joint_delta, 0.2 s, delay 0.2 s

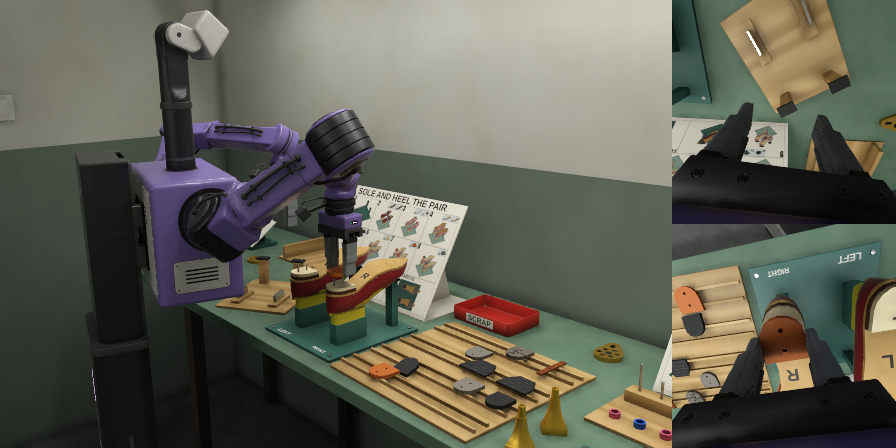R joints 139 43 55 131 -38 -83 81, 355 -128 184, 0 0 -100, -26 96 0, 48. L joints 154 71 41 133 -35 -106 96, 360 260 211, 0 0 -100, -14 99 0, 68. Torso joints 664. Base. Camera -201 -1443 621, 37 90 -23, 92 -39 -3

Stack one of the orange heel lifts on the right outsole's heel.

R498497499500495505501496
